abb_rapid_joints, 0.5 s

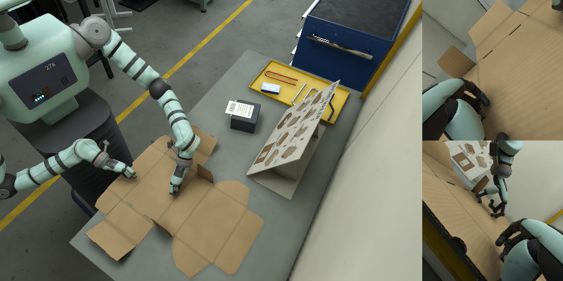R joints 16 20 -64 112 -13 -79 87, 365 9 818, 40 10 -91, 88 23 42, 29, tips 13 11 91, 13 69 91, 5 36 63. L joints 44 24 -30 68 87 -77 -25, 540 103 821, 0 0 -100, -34 94 0, 30, tips 13 -11 90, 13 -69 91, 5 -37 62. Torso joints 289. Base. Camera 926 -173 1773, -36 45 -81, 77 64 1
T_ROB_R: MoveAbsJ [16.3,19.8,-63.9,112.5,-12.5,-78.9,87.3], vmax, fine, tool0;
T_ROB_R: g_MoveTo 29.5;
T_ROB_R: Set_thumb [13.3,10.6,90.6];
T_ROB_R: Set_index [12.9,69.1,91.0];
T_ROB_R: Set_middle [5.4,36.2,62.5];
T_ROB_L: MoveAbsJ [43.6,23.8,-30.0,68.1,86.8,-77.5,-25.4], vmax, fine, tool0;
T_ROB_L: g_MoveTo 29.5;
T_ROB_L: Set_thumb [13.3,-10.6,90.5];
T_ROB_L: Set_index [12.9,-68.6,90.9];
T_ROB_L: Set_middle [5.4,-36.8,62.4];
Set_torso [288.8];
Set_base [0.0,0.0,0.0];

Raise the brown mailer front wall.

T_ROB_R: MoveAbsJ [18.6,16.9,-57.3,117.8,3.5,-88.6,79.1], vmax, fine, tool0;
T_ROB_R: g_MoveTo 29.8;
T_ROB_R: Set_thumb [13.2,10.3,90.3];
T_ROB_R: Set_index [12.6,68.6,91.5];
T_ROB_R: Set_middle [5.4,36.2,62.6];
T_ROB_L: MoveAbsJ [43.6,23.4,-29.9,66.7,87.1,-77.1,-27.1], vmax, fine, tool0;
T_ROB_L: g_MoveTo 30.2;
T_ROB_L: Set_thumb [12.4,-9.6,91.5];
T_ROB_L: Set_index [12.8,-69.2,92.1];
T_ROB_L: Set_middle [5.4,-36.8,62.9];
Set_torso [287.8];
Set_base [0.1,0.0,0.0];
